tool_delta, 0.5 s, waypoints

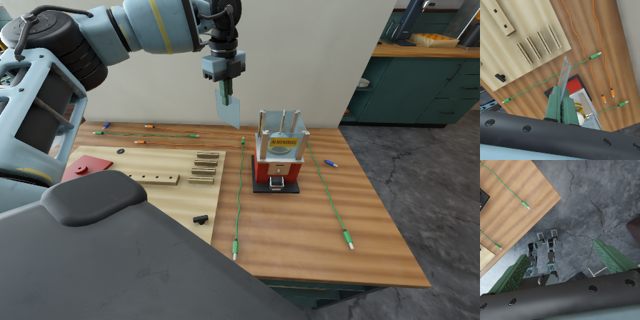R 393 115 18, -1 100 0, 85 1 -53, 110. L -39 244 495, 0 100 0, 70 0 71, 2. Base. Head 32 45. Camera 520, 0 71 70, 100 0 0

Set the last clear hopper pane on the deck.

R500500500 L416539446500500576498 B500500500
